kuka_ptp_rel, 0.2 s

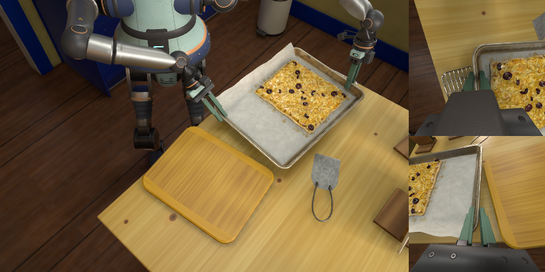R joints 103 -4 -108 97 -121 42 89, 416 207 78, 39 57 -72, 60 -75 -28, 12. L joints 26 112 -53 74 129 -61 0, 298 677 75, 28 -3 -96, 62 -76 21, 13. Torso joints 351. Camera 1065 110 943, -55 3 -83, 6 100 0

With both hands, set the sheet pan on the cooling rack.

R: PTP_REL {A1 -0.06, A2 -6.99, A3 1.40, A4 -1.52, A5 -2.19, A6 4.15, A7 6.19}
R: GRIP(0.0)
L: PTP_REL {A1 2.03, A2 -2.32, A3 -3.11, A4 -9.90, A5 2.66, A6 -4.55, A7 -8.94}
L: GRIP(0.0)
